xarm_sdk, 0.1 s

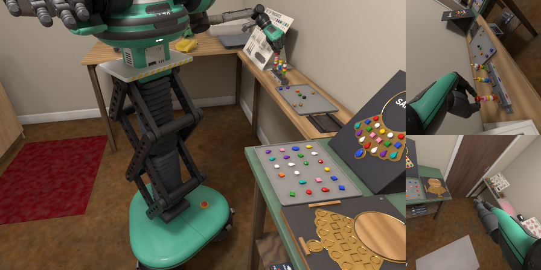R 342 -377 1263, 0 0 -100, 100 0 0, 30, tips 55 104 74, 27 143 97, 5 153 102, -18 145 97, -40 123 85. L 63 722 924, 16 40 -90, -93 38 1, 5, tips 15 -31 125, 16 -58 126, 6 -44 70, -10 -40 63, -21 -40 56. Base. Camera 799 -507 1334, -62 57 -55, 70 72 -4
right.set_servo_cartesian([341.7, -377.3, 1263.2, -179.9, -0.2, 90.0])
right.set_gripper_position(261)
right.move_thumb(55.2, 103.7, 74.4)
right.move_index(26.6, 143.1, 97.2)
right.move_middle(4.5, 153.3, 102.2)
right.move_ring(-17.6, 144.7, 97.3)
right.move_little(-39.8, 122.6, 85.4)
left.set_servo_cartesian([63.1, 722.2, 924.3, 179.6, 25.4, -112.5])
left.set_gripper_position(44)
left.move_thumb(14.9, -30.8, 124.6)
left.move_index(15.9, -57.9, 125.7)
left.move_middle(6.3, -43.7, 70.2)
left.move_ring(-9.6, -40.4, 62.5)
left.move_little(-20.9, -40.2, 56.4)
base.move(0.0, 0.0, 0.0)

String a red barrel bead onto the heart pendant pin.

right.set_servo_cartesian([341.8, -377.4, 1263.1, -179.9, -0.2, 90.0])
right.set_gripper_position(260)
right.move_thumb(55.2, 103.6, 74.4)
right.move_index(26.7, 143.2, 97.1)
right.move_middle(4.5, 153.4, 101.3)
right.move_ring(-17.8, 144.4, 97.8)
right.move_little(-39.9, 122.6, 85.3)
left.set_servo_cartesian([63.1, 721.6, 915.7, 179.6, 25.3, -112.5])
left.set_gripper_position(0)
left.move_thumb(15.6, -35.6, 123.3)
left.move_index(16.6, -53.7, 124.5)
left.move_middle(6.3, -43.6, 70.0)
left.move_ring(-10.0, -40.4, 62.9)
left.move_little(-21.0, -39.7, 56.7)
